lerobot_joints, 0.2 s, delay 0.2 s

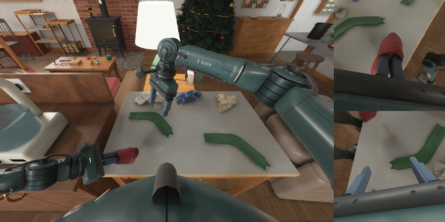R joints 87 12 -80 78 -83 91 -57, 467 33 988, -14 21 -97, 83 56 0, 85. L joints 70 86 -118 136 -6 -7 -135, 318 176 868, 48 -69 -55, -88 -43 -22, 6. Torso joints 389. Base. Head 0 45. Camera 111 0 1319, 71 0 -71, 0 -100 0
{"right_j1.pos": 86.6, "right_j2.pos": 11.8, "right_j3.pos": -80.2, "right_j4.pos": 78.4, "right_j5.pos": -82.9, "right_j6.pos": 90.5, "right_j7.pos": -56.9, "right_grip.pos": 77, "left_j1.pos": 69.6, "left_j2.pos": 85.7, "left_j3.pos": -117.6, "left_j4.pos": 136.3, "left_j5.pos": -6.2, "left_j6.pos": -6.6, "left_j7.pos": -135.4, "left_grip.pos": 6, "t1.pos": 388.7, "forward.pos": 0.0, "left.pos": 0.0, "turn_left.pos": 0.0, "pan.pos": 0.0, "tilt.pos": 45.1}

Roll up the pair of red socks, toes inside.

{"right_j1.pos": 81.8, "right_j2.pos": 8.5, "right_j3.pos": -81.0, "right_j4.pos": 78.2, "right_j5.pos": -83.9, "right_j6.pos": 85.5, "right_j7.pos": -56.2, "right_grip.pos": 77, "left_j1.pos": 44.7, "left_j2.pos": 84.4, "left_j3.pos": -97.0, "left_j4.pos": 131.6, "left_j5.pos": -34.3, "left_j6.pos": -4.7, "left_j7.pos": -110.8, "left_grip.pos": 4, "t1.pos": 388.7, "forward.pos": 0.0, "left.pos": 0.0, "turn_left.pos": 0.0, "pan.pos": 0.0, "tilt.pos": 45.1}
